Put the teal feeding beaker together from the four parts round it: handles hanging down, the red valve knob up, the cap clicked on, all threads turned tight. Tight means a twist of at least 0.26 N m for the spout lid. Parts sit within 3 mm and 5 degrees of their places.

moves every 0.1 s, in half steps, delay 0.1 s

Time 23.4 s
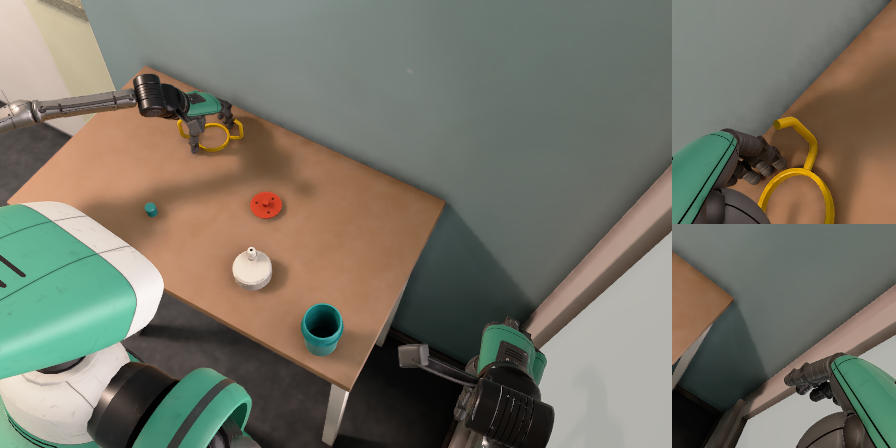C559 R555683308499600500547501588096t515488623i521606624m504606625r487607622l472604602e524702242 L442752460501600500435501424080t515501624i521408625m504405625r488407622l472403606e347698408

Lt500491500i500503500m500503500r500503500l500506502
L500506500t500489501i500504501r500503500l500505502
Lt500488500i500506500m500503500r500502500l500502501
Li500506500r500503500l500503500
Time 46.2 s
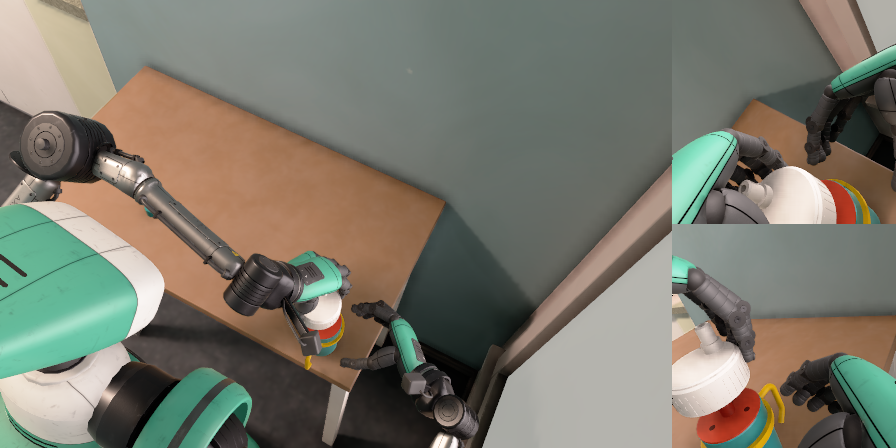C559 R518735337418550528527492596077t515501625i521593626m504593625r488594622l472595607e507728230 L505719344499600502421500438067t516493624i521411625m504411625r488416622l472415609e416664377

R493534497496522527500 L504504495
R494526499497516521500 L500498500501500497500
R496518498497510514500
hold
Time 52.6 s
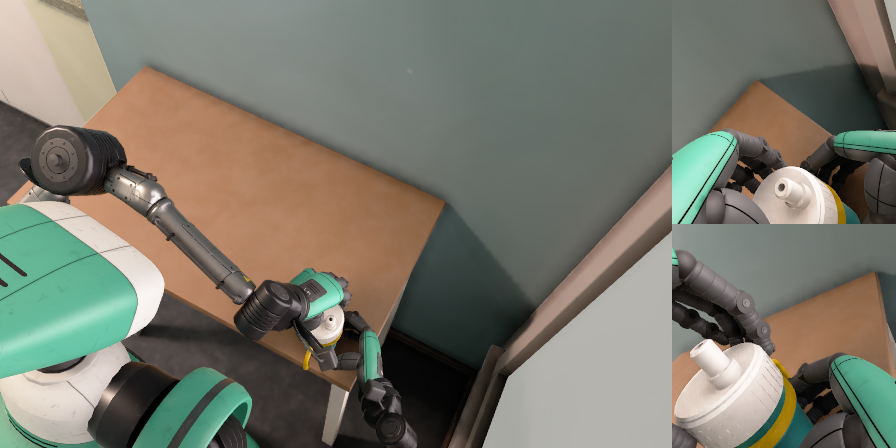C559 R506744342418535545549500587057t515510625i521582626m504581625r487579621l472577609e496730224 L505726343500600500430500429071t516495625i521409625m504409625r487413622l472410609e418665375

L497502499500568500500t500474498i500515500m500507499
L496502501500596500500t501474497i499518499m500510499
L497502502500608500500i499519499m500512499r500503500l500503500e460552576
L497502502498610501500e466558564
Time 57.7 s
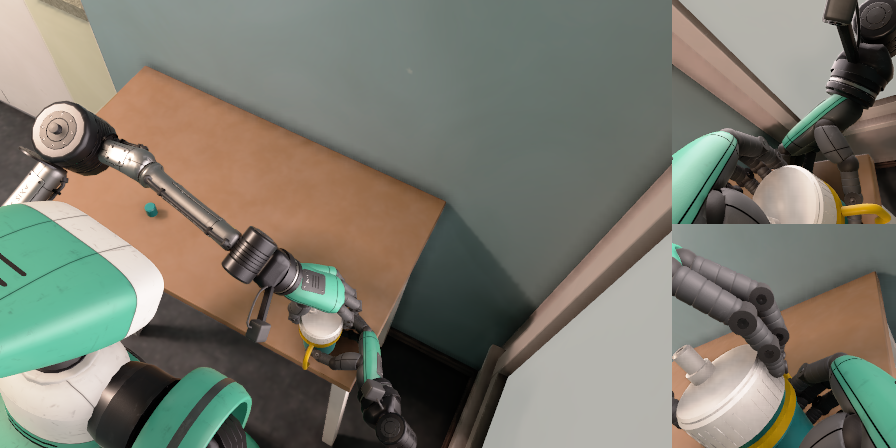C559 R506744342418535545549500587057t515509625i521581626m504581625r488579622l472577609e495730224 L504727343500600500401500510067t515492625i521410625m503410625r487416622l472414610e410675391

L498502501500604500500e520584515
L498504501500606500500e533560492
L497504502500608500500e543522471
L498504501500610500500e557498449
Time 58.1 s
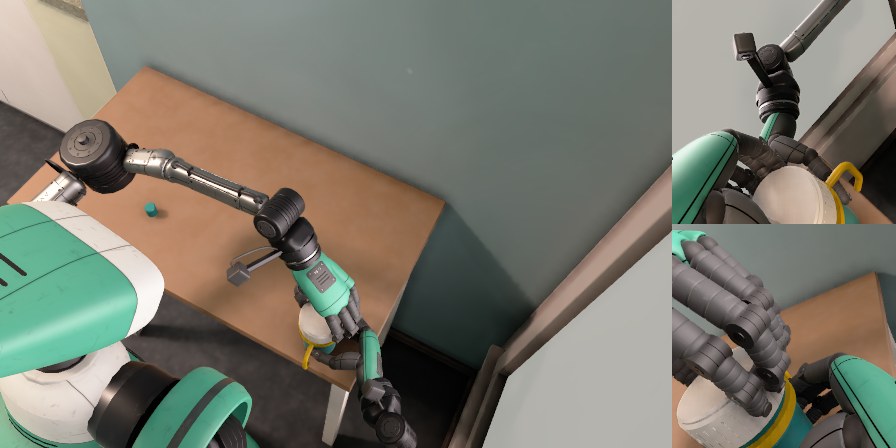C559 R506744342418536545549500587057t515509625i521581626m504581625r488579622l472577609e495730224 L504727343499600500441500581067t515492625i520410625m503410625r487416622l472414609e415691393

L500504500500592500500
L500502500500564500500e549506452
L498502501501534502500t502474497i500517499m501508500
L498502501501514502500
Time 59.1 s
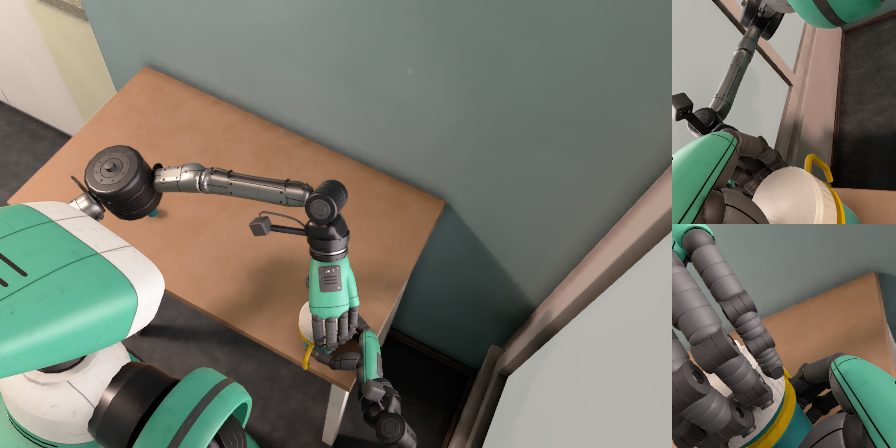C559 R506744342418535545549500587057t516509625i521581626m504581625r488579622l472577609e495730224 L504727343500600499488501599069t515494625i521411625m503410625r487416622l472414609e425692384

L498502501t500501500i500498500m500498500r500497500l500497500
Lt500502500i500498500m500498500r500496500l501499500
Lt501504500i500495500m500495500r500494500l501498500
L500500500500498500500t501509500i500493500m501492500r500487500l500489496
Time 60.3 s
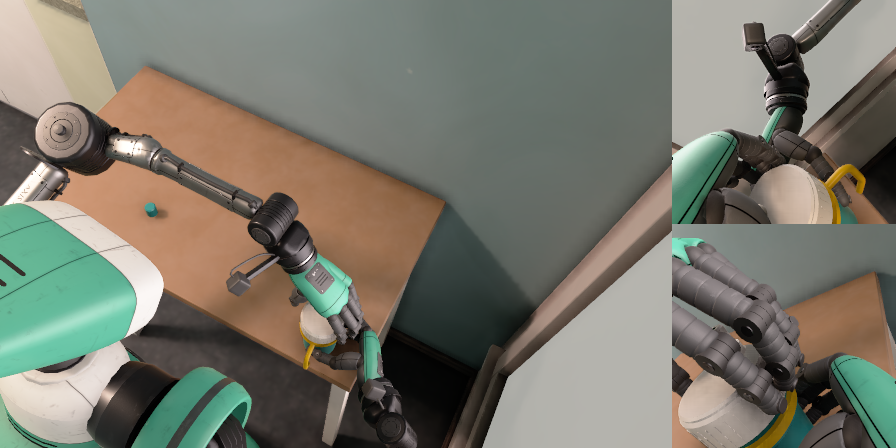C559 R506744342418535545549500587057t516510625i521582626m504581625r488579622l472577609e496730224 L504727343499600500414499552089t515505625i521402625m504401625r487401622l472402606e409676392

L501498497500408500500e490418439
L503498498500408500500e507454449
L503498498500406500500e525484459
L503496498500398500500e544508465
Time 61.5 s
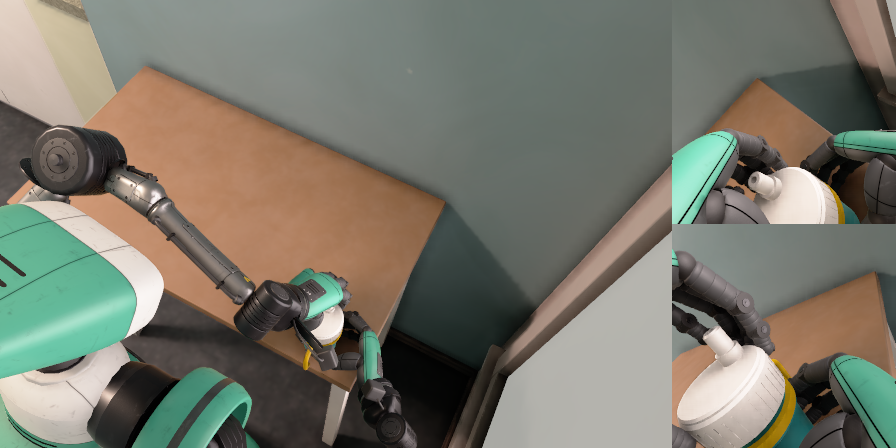C559 R506744342418535545548500587057t515509625i521581626m504581625r488579622l472577609e496730224 L505726343500600500432500427070t515494624i521408625m504410625r487413622l473416611e419664374

L496502498500534500500t502466496i500522499m500507499
L497502499500566500500t502465495i500523499m500510499
L498504501500592500500t502463492i499527497m501514498r500502500l499498499
L497504502500606500500i499528497m501515498r500504500l499500499
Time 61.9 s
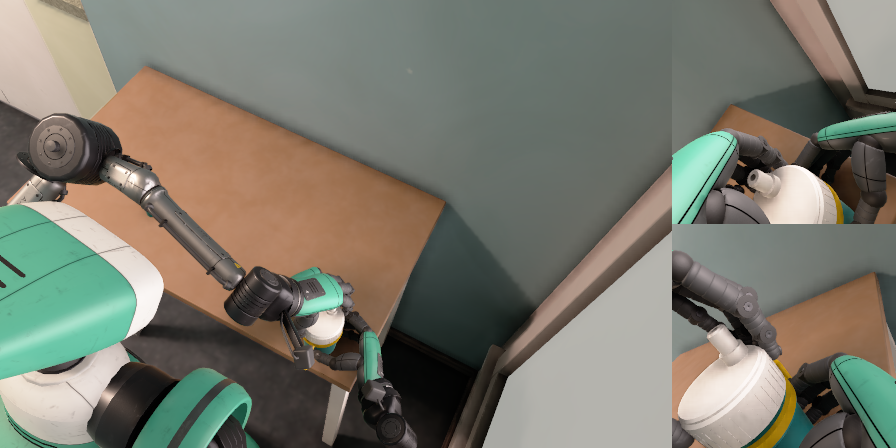C559 R506744342418535545549500587057t515509625i521581626m504581625r488579622l472577609e496730224 L504726342500600500408500461067t515491625i521409625m503409625r487412622l474414610e413669384

L497504502500608500500l499500499
L497504502500606500500l499499499e481574554
L497504502499602498500
L497504502497594499500t502466494i499525498m501513499l499497498e510564518
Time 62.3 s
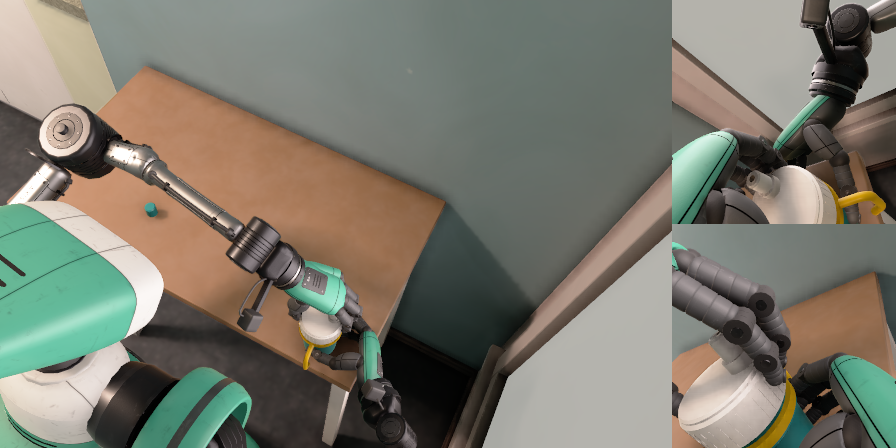C559 R506744342418536545549500587057t515509625i521581626m504581625r488579622l472577609e495730224 L504727343499600501403499525067t515491625i521410625m503410625r487415622l474418611e409679394

L498506501498586501500t502470495i499521499m501512499l499497498e516532499
L498506501498580501500t502474496i499519499m501511499l499497498e526514485
L498504501500580500500t502476497i499518499m501510499l499497498e532508476
L498506501500580500500t502477497i499519499l499496498e541512467
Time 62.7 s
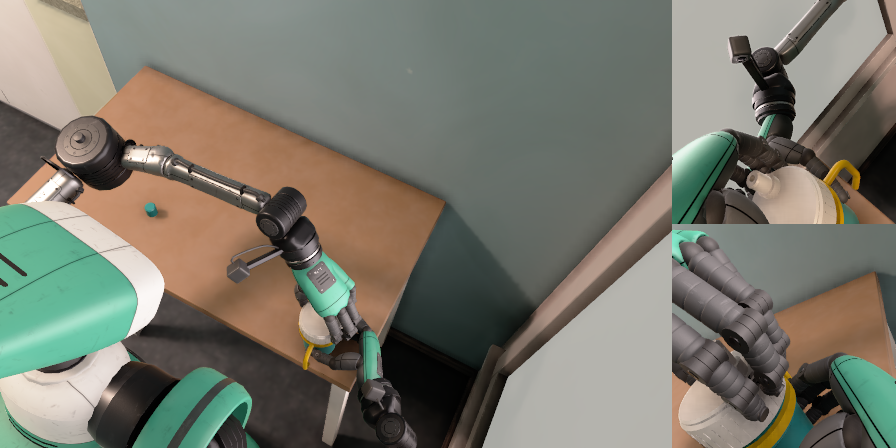C559 R506744342418535545549500587057t515509625i521581626m504581625r488579622l472577609e496730224 L504727343500600500440500580067t515492625i521410625m503410625r487416622l474418611e414688393

L500504500500578500500m501509500l499496498
Rm500487498r500494499 L500504500499566503500l499496498e547522456
L497504499499550503500e536502461
L497504499501528502500t502474497l499497498
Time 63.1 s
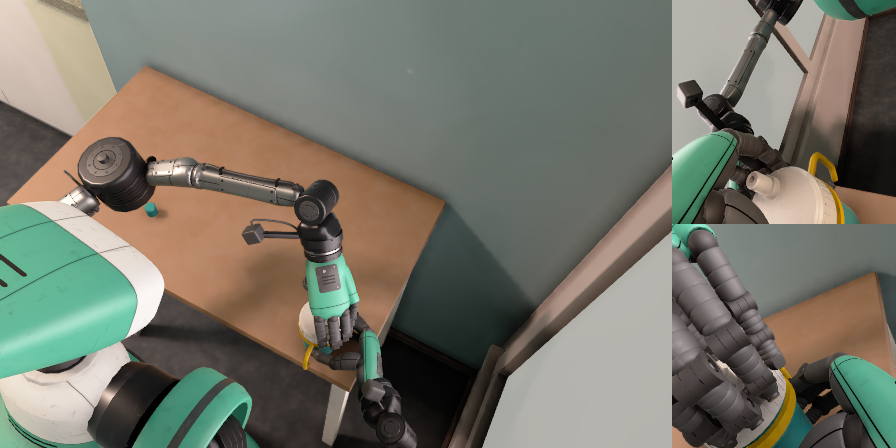C559 R506744342418535545549500587057t516509625i521581626m504581625r488579622l472577609e496730224 L504727343500600500479500598067t515493624i521411625m503410625r487416622l474418611e422691387

L497504499500512500500
hold
hold
L500500500500500500500
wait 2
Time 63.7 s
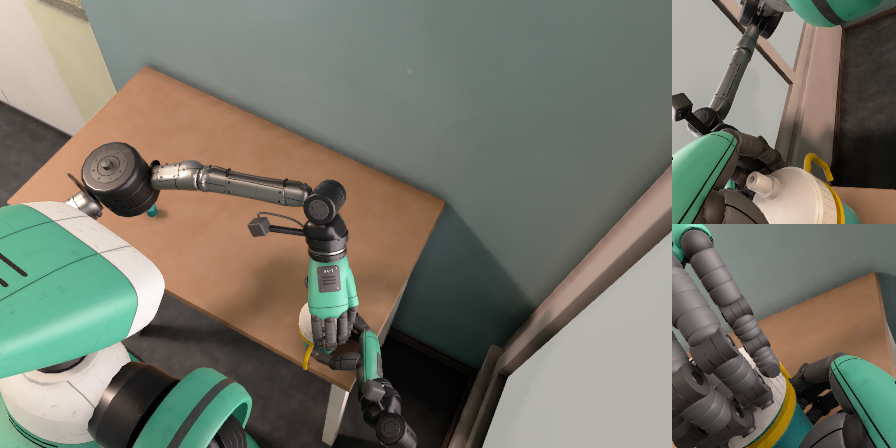C559 R506744342418535545549500587057t516509625i521581626m504581626r488579622l472577609e495730224 L504727344501600500488500599067t515493624i521411625m503410625r487416622l474418611e424690384

hold
L500500500500500500500
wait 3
Lt503475497i499517499
L497502499501500502500t501488500i499508500m501504500
L497504499499498503500t499500500i500499500m500499500l500499500
L497504499t500501500r500499500
Lt500501500i500498500m500498500r500498500l500498500
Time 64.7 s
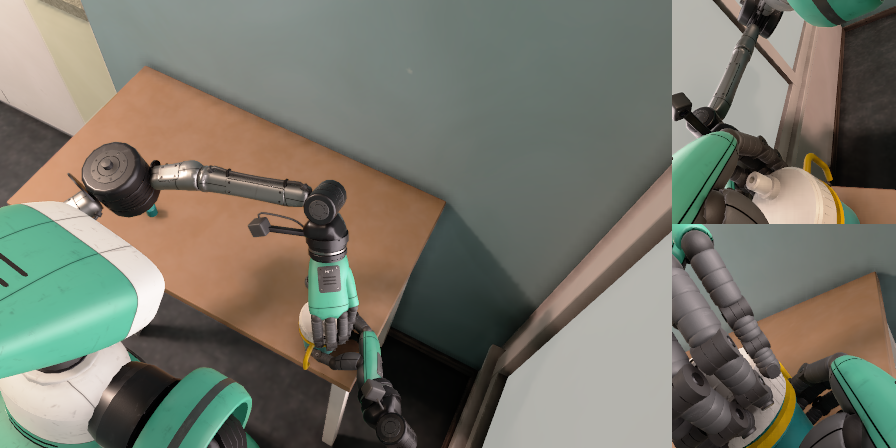C559 R506744342418535545549500587057t515509625i521581626m504581626r488579622l472577609e496730224 L504727343500600500487500599070t514494624i521409625m503409625r487416622l474418611e424690384

Lt501502500i500498500m500498500r500497500l500497499
Lt501503500i500497500m500497500r500496500l500496499
Lt501510500i500492500m500491500r500488500l500491497
L500500500500498500500r500488500l499487496
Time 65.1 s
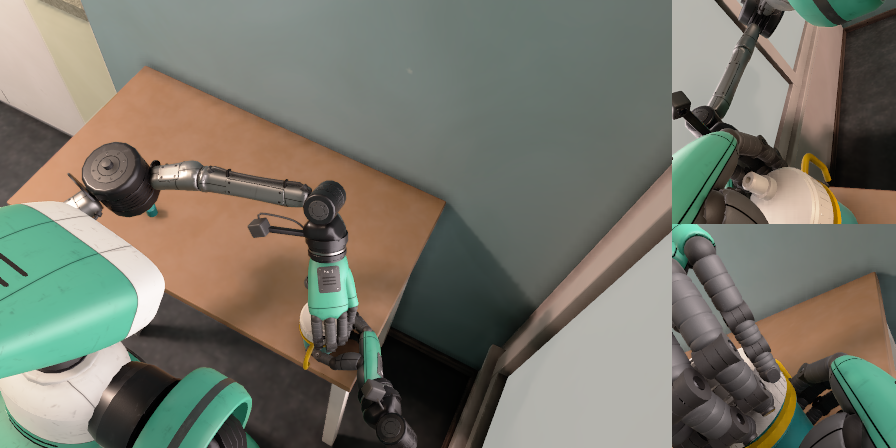C559 R506744342418535545549500587057t516510625i521582626m504581626r488579622l472577609e496730224 L504728344500600500487500599074t514496624i521407625m503407625r487413622l474418611e424690384

L499498498500488500500i500496500m501495500l499490497
L499498498500472500500m501501500l499493497
L500498500501438502500l499494497e452472540
L499498498501406502500
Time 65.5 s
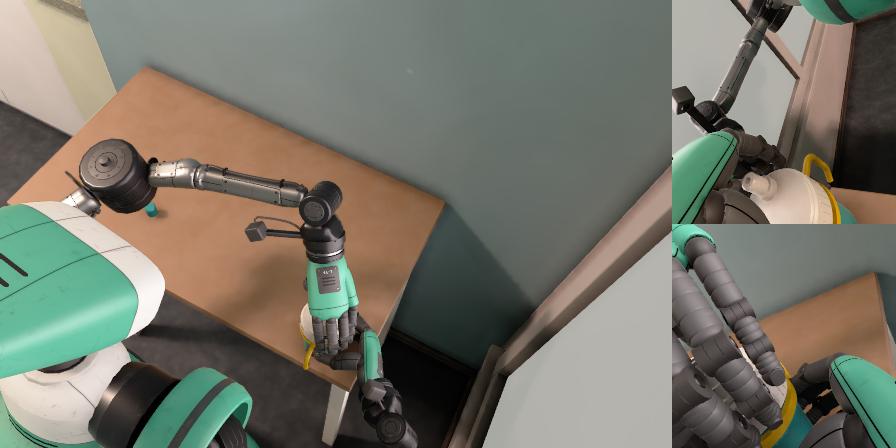C559 R506744342418535545549500587057t516510625i521582626m504581626r488579622l472577609e496730224 L504728343499600500478500597090t515505624i521401625m504400625r487401622l473406607e422690386

Rt501541490 L498498497500390500500e429414527
L499498496501390497500
L499496496501398497500
L499496496499406498500e473392439
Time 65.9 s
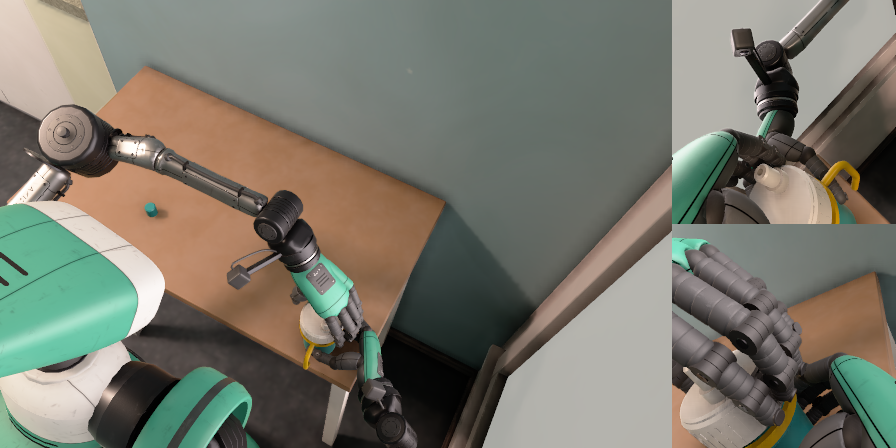C559 R506744342418535545549500587057t515510625i521582626m504581626r487579622l472577609e496730224 L504728343499600500414499551089t515505624i521401625m504402625r487401622l472401605e407668389

L502498499500408500500e489418435
L502500499500408500500e507450442
L502498496500406500500i500501500e522478454
L504498495500398500500e542506462
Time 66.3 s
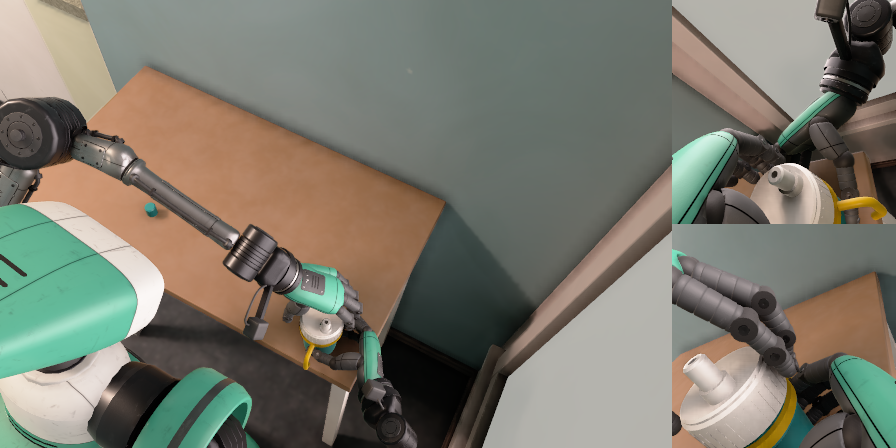C559 R506744342418535545548500587057t515510625i521582626m504581626r487579622l472577609e496730224 L504727343499600500400499496089t515505624i521401625m504402625r487401622l472401605e406657379

L506496498500396500500e556528469
L504498499500416500500e554538480
L502498499500444500500t500496500i500505500m500503500r500502500l500512504e542538491
L499500498500472500500t500490500i500510500m500508500r500508500e524528500
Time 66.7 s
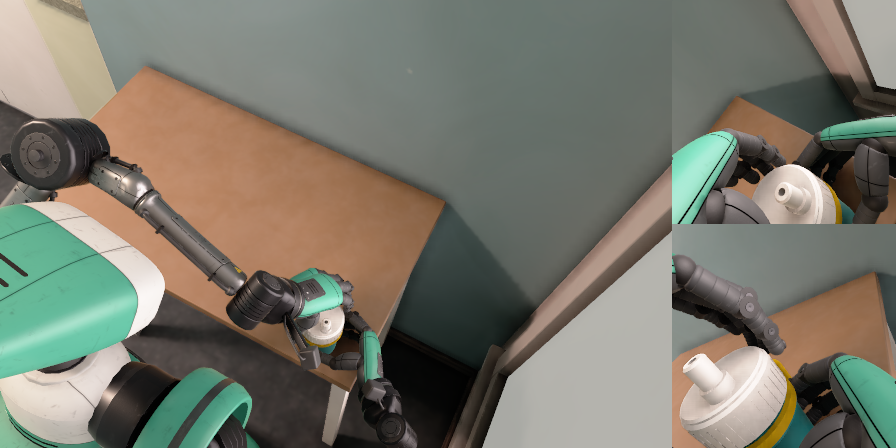C559 R506744342418535545548500587057t515510625i521582626m504581626r487579622l472577609e496730224 L505727342500600500424500435089t515505624i521402625m504402625r487401622l472401605e415660373

Lt500487500i500513500m500512500r500511500e512520507
L500498500t500489500i500501500m500511500r500511500
L499500498501504502500t500493501i500505501m500499500r500504500l500497500
L498500497501516502500t501480500i500512501m500502500l500497500e496514519
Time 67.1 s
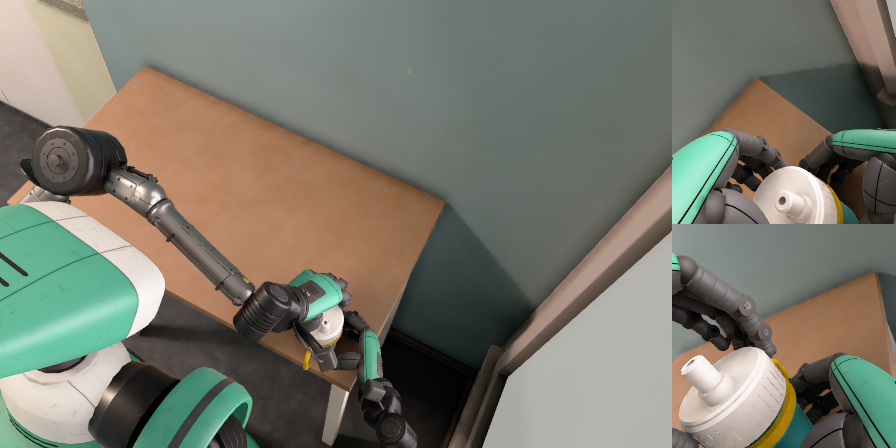C559 R506744342418535545548500587057t515509625i521581626m504581626r488579622l472577609e495730224 L505727343500600500433500426071t515494624i521408625m504410626r487413622l472413609e419665374

L497502499500532500500t502466496i499522500m500507499
L498502501500550500500t502465495i499524499m500510499
L498502501500564500500t502464492i499527497m500514498r500502500l500502500
L498502501500570500500t502464492i500528497m501514498r500504500l500504500
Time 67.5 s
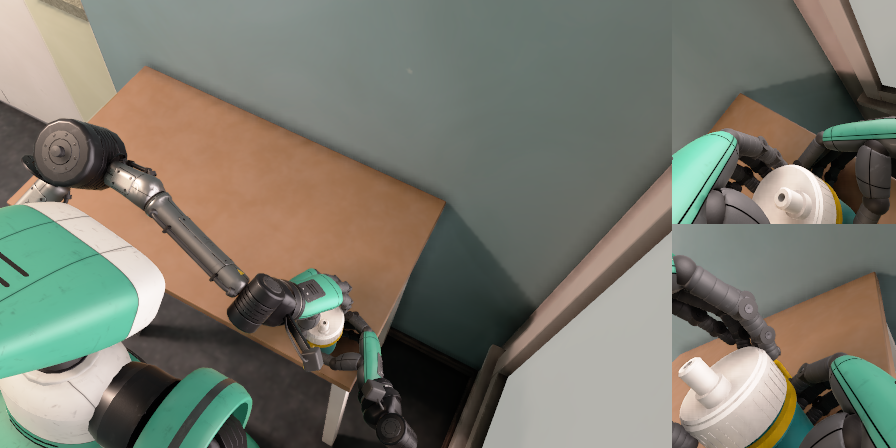C559 R506744342418536545549500587057t515509625i521581626m504581626r487579622l472577609e495730224 L504727342500600500416500446067t515491625i521409625m504408625r487412622l472410609e415669382

L498502501499572498500e470532552
L497502502499572498500
L496502501500572500500e478536539
L497502499500572500500t502466494i499524498m500512499
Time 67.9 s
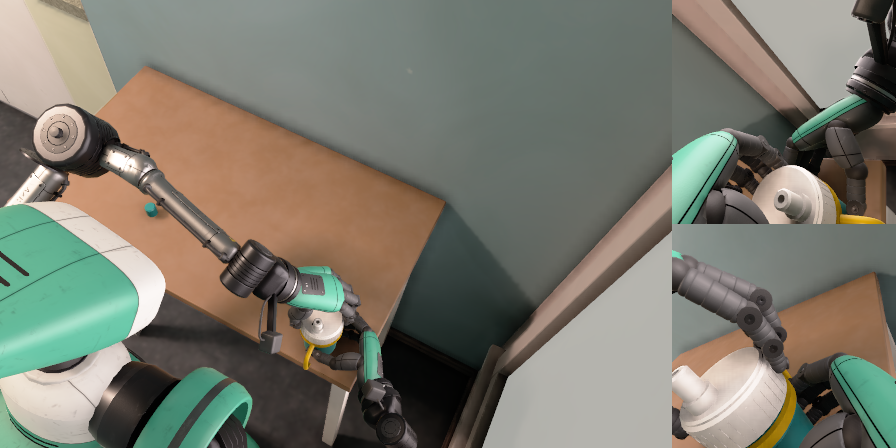C559 R506744342418536545549500587057t515509625i521581626m504581626r487579622l472577609e495730224 L504727343500600500401500488067t515491625i522410625m504409625r487415622l472414609e411674390

L498502501500572500500t502471496i499521499m500511499r500504499
L498502501500572500500t502475497i499519500m500509500e505562521
L498502501500574500500t501478498i500517500e510544508
L497504499500574500500t498479498m501508500r501500500e514520495
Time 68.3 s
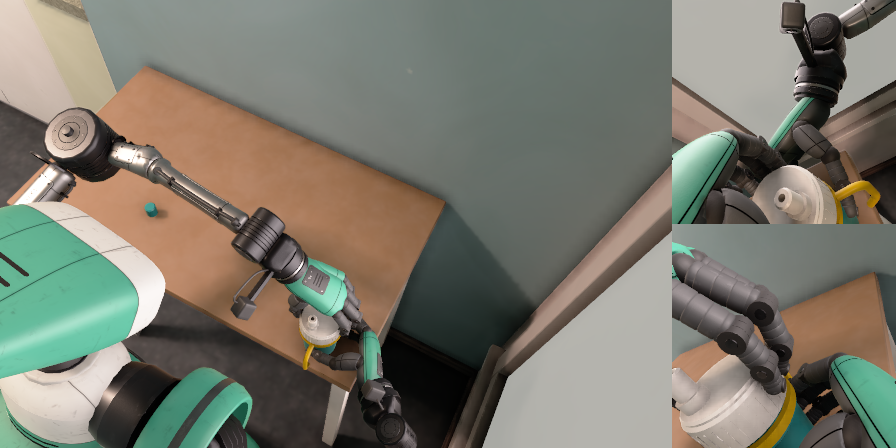C559 R506744342418536546549500587057t515509625i521581625m504581626r488578622l472577609e495730224 L504727343499600500407499538067t517492625i521409625m503410625r487417621l472414609e410685396

L497504499500570500500t497477497i500519499e521512488
L497504499500554500500t496468495i500523499m502510499r501499500e523512487
R500500500500500500500 L500500500500490500500t493465493i501526498m503510499r500501500e497500502
R500498500 Lt489465493r500502500e486492507
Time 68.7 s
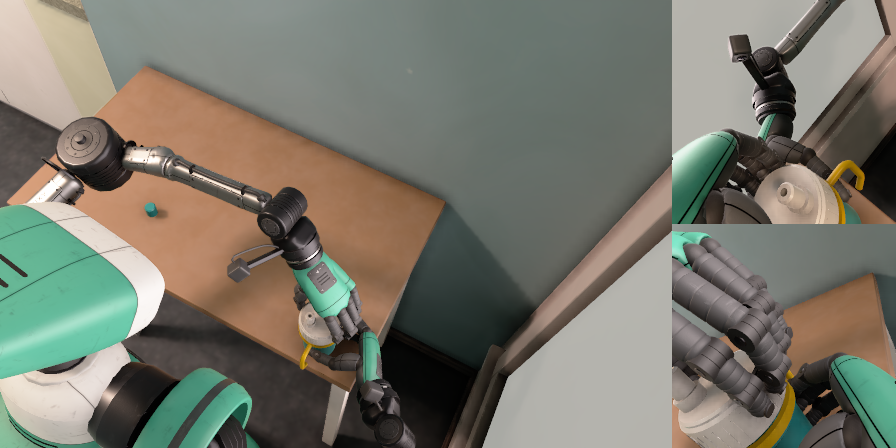C559 R506744342419536547550500586057t517508625i521580625m504580625r488577621l472577609e494730223 L504727343500600500433500574066t524491625i518409625m502411625r488417621l472414609e412688395

Rt500543489m501489498 Lt489465493
Lm502511499
L500500500
Rt499539491i500481497m501489498 Lt495473496i500519499m502508499
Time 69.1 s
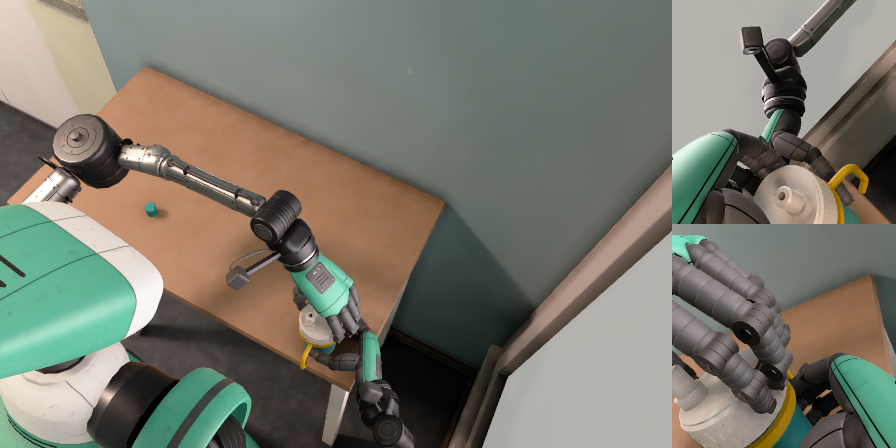C559 R506744342419536547551500586057t517508625i521580625m504580625r488577621l472577609e494730223 L504727343500600500424500565067t518492625i521410625m503410626r488417621l472414609e411687395

Rt498533494i500485498m501491498r500497500 L499500498500498500500t498491500i500506501m501503500r500501500
Rt497528496i500487499m501492499r500498500 L499500498500492500500t500501500i500499500m500499500r500499500
Rt497525497i500489499m501493499 Lt500501500i500499500m500499500r500498500l500498500
Rt497523497i499490499m501493499 Lt499501500i500498500m500498500r500497500
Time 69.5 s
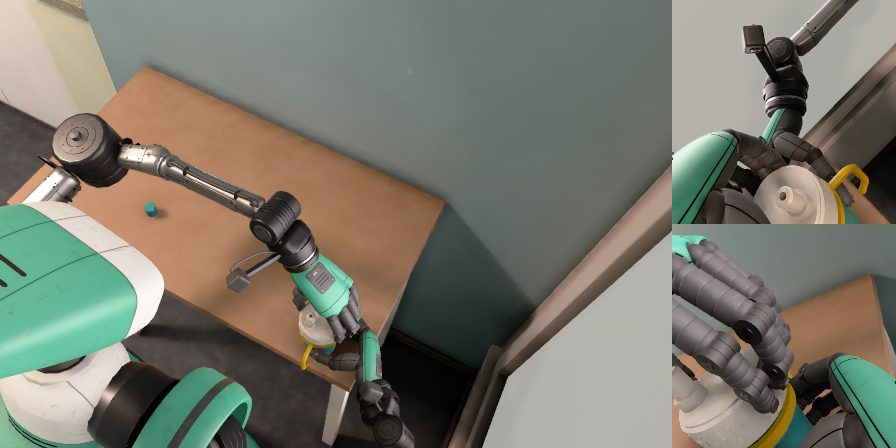C559 R506744342419536547550500587058t515508625i521581625m504581626r487578622l472577609e495730223 L504727343500600500421500561070t519494625i521408625m503409626r488416621l472414609e411686395

Rt498521498i499490499m500494499r501498500 Lt499502500i500498500m500497500r500497500l501499500
Rt498520498i499491499 L498498501500500500500t499507500i500495500m500494500r500493500l500494499
Rt498519498 L500488500500494500500t498512500i500492500m501490500r500487500l500488496
Rt499518498i500492499 L500474500500488500500t498509500i500494500m501493500
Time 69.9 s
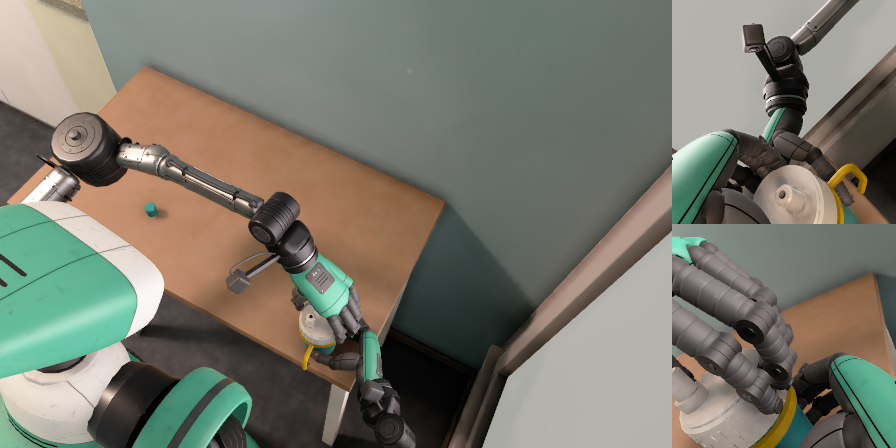C559 R506744342419536546549500587058t515508625i520581625m504581626r488579622l472577609e495730224 L504727343500600500421500561079t518498625i521404625m503405626r488411622l472409608e411685395

L500456500500478500500i500499500m501498499l500495498
Rt499517499r500498499 L497444502500472500500t498499499i500504500m501503499r500504500l500503501
L479440515500472500500t499493499i500509500m500508500r500511500l500509504e467450501
Rm501494499 L458448531500476500500t499490499i500512500m500512500r500512500l500509503e445458516
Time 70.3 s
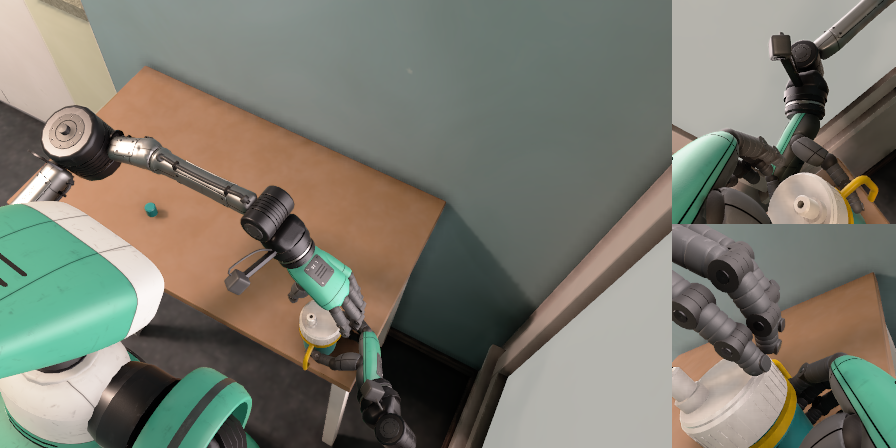C559 R506744342419536546549500587058t515508624i521581625m504581626r488579621l472577609e495730224 L503718344500600500412500548087t516504625i521402625m504402625r488404622l472403606e407677394

Rt499517499r500499500 L433464551500484500500t500489500i500512500m500513500r500512500l500508502e425474532
L419480562500490500500t500487500i500512500m500512500r500512500l500510501e413496543
Ri500493499 L412488570500494500500t500487500i500512500m500512500r500512500l500513500e404508544
L410496571t500489500i500511500m500512500r500505500l500507500e403518539
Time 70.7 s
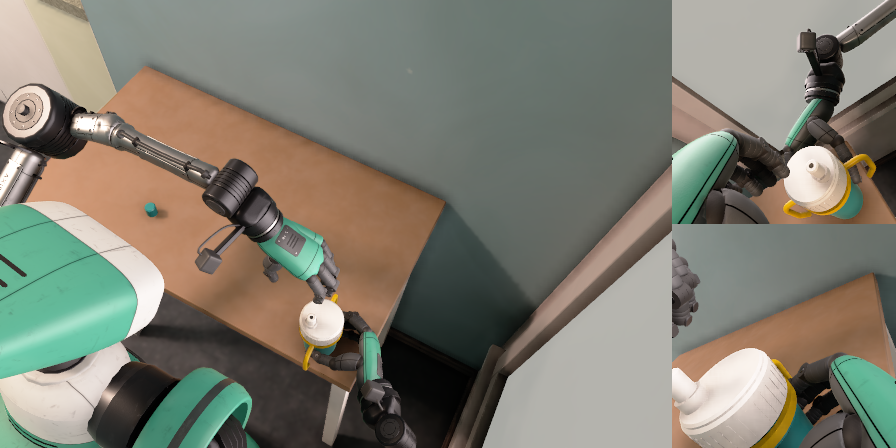C559 R506744342419536546549500587058t515508625i521581625m505581626r488579621l472577609e495730224 L489711354501600500407501537058t515490624i521417625m504417625r488420622l472416609e390675402

L410500571499496503500t500492500i500505500m500505500r500504500l500505500e399520533
L409502569t500497500i500504500m500504500l500502500e399518523
L409506569501496502500t500497500
L409508569501496502500i500503500
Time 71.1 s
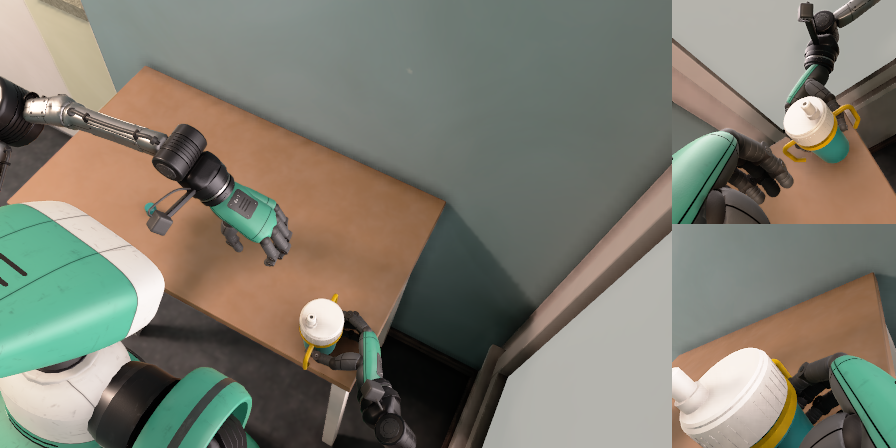C559 R506744342419536546549500587059t515508625i521582625m505581626r488579621l472577609e495730224 L473711367500600500406500535041t515481624i521425625m504425625r488425622l472423609e374678407

L412512570499496503500t500499500i500501500
L412514570499496503500e401534497
L414516569501496502500i500499500e402534487
L414520566501496502500e410536482
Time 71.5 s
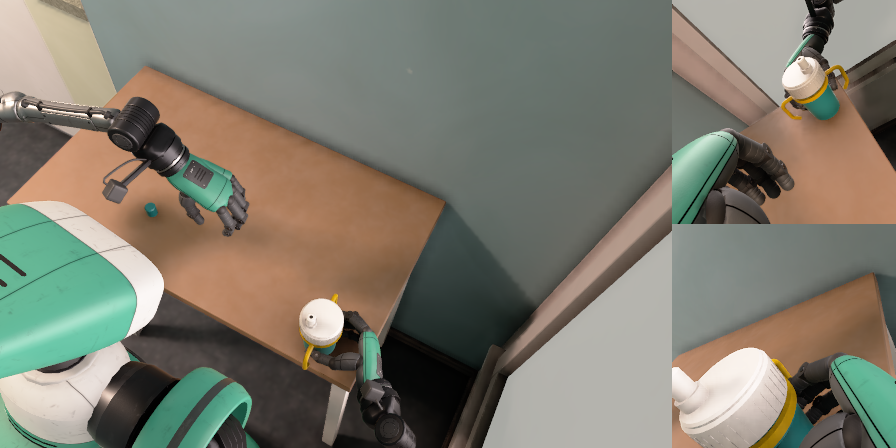C559 R506744342419536546549500587059t515508625i521582625m505581626r488579621l472577609e495730224 L455713381500600499405500532038t515480624i521428625m504426625r488426622l472424609e353685408

Rt500517499m500494499 L417528564499496503500e415532475
L422534560499496503500
L427542557501496502500
L432550553501496502500
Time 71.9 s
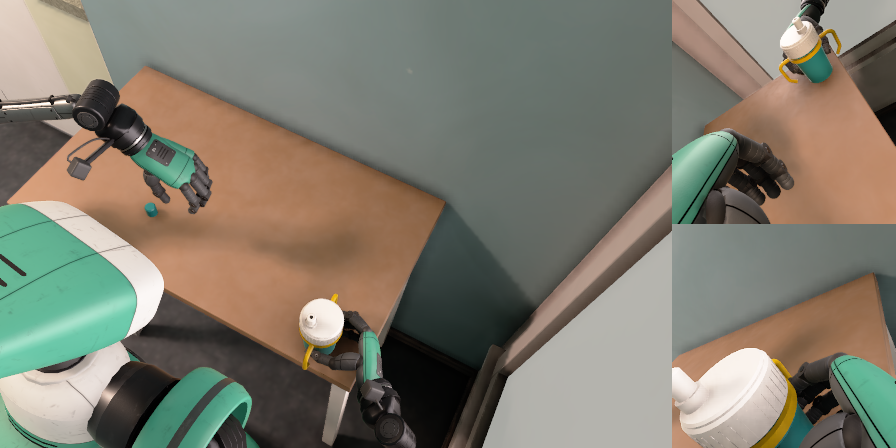C559 R506744342419536546549500587059t515508625i521582625m505581626r488579621l472577609e495730224 L436720395500600499404500528039t515480624i521427625m504426625r488426622l472424609e331694401

L441560548500496500500
L448566541500496500500
L453570537501496502500
L458566534501496502500
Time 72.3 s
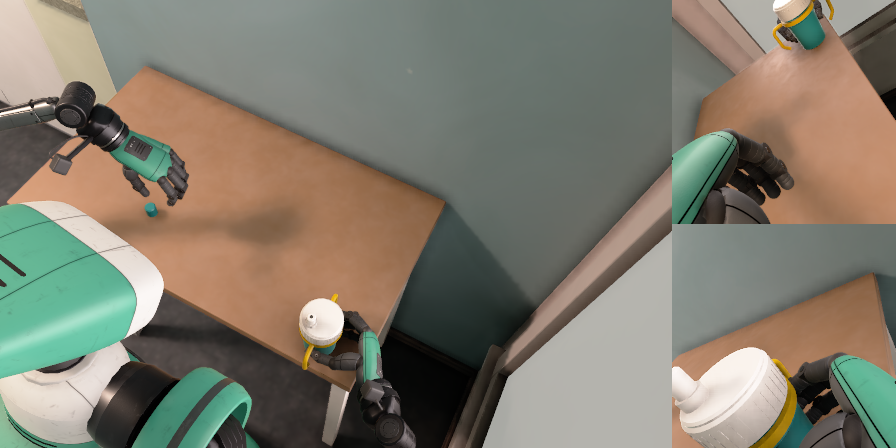C559 R506744342419536546549500587059t515508625i521582625m504581626r488579621l472577609e495730224 L424732405500600499403500526039t515480624i521427625m504426625r488426622l472424609e321700394

L465554526
L474538518500498500500
Rt501516499m500494499 L487520509
hold
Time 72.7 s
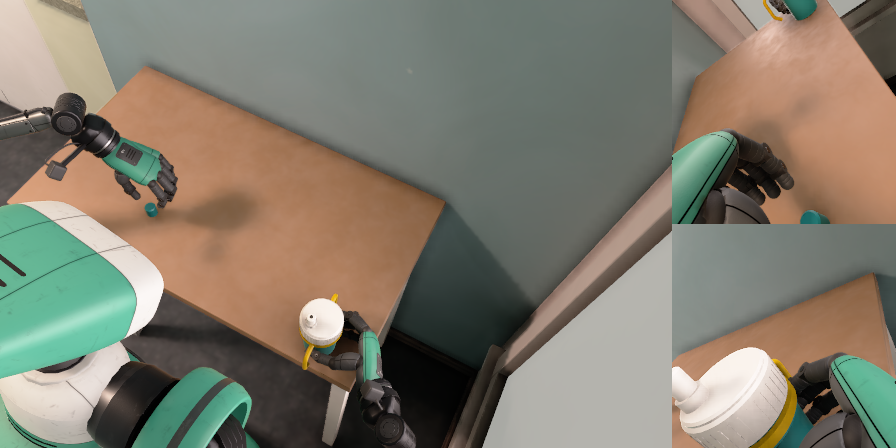C559 R506744342419536546549500587059t515508625i521582625m504581626r488579621l472577609e495730224 L417742410500600499403500524039t515480624i521427625m504426625r488426622l472424609e317703391

hold
hold
L497514495500498500500
L494530492500496500500
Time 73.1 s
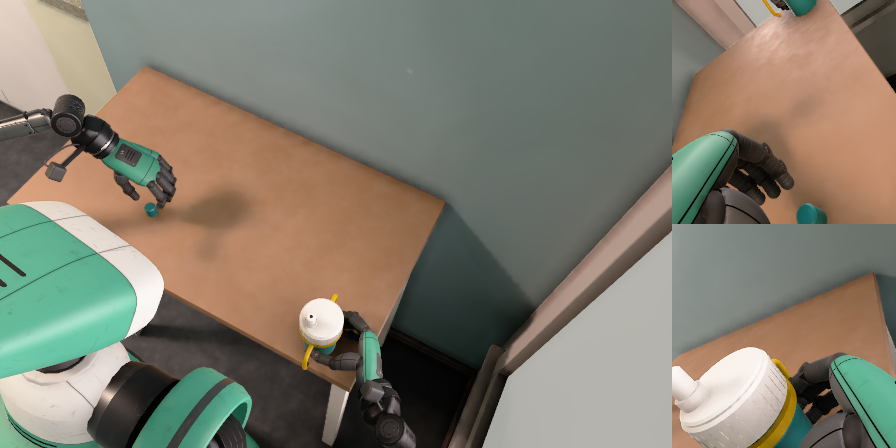C559 R506744342419536546549500587059t515508625i521582625m504581626r488579621l472577609e495730224 L417743410500600500403500524039t515480624i521427625m504426625r488426622l472424609e316703391

L497536492500496500500
L499532498t500497500i500503500m500503500r500503500l500503500
L500520500t500492500i500509500m500508500r500509500l500509500
Lt500488500i500512500m500512500r500512500l500513500
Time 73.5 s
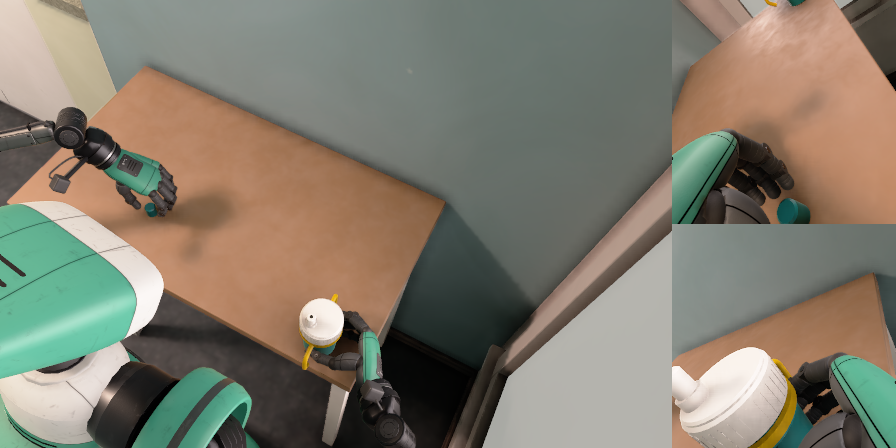C559 R506744342419536546549500587059t515508625i521582625m504581626r488579621l472577609e495730224 L416750409500600499402500522033t515477624i521430625m504429625r488429622l472427609e315704389

Lt500489500i500511500m500511500r500511500l500511500
Lt500497499i500502499m500501499r500506500l501505500
Lt500493498i500504499m500501499r500505500l501504500
Lt501488496i500506498m500501499
